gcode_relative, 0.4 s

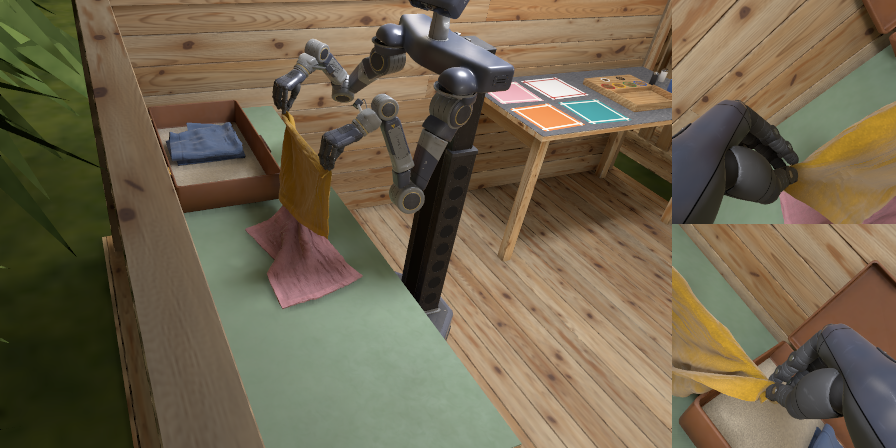R 456 -222 322, 23 11 -97, 88 40 26, 0, tips 21 42 125, 23 55 127, 5 40 122, -13 47 122, -27 49 109. L 455 163 321, 26 0 -97, -97 0 -26, 0, tips 13 -38 124, 21 -52 126, 3 -52 127, -12 -47 122, -28 -49 109. Base. Camera 1082 1537 1165, -36 -73 -58, -92 39 9

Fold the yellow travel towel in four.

G4 P0
